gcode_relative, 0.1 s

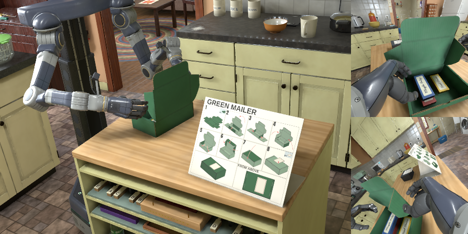R 629 -149 176, -4 94 -35, 100 4 1, 27, tips 15 25 124, 21 68 126, 4 68 125, -13 68 122, -28 70 109. L 551 101 123, 12 -57 -81, -99 -9 -9, 52, tips 15 -13 124, 21 -80 125, 3 -80 125, -12 -80 122, -27 -83 109. Base. Camera 1872 -1029 885, -68 57 -46, 68 73 -9

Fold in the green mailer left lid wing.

T1 G91 G1 X-22.5 Y-2.5 Z-4.3 A-5.6 B-1.0 C0.1 S26.2
T2 G91 G1 X10.3 Y17.8 Z2.1 A-5.8 B0.0 C0.6 S52.0
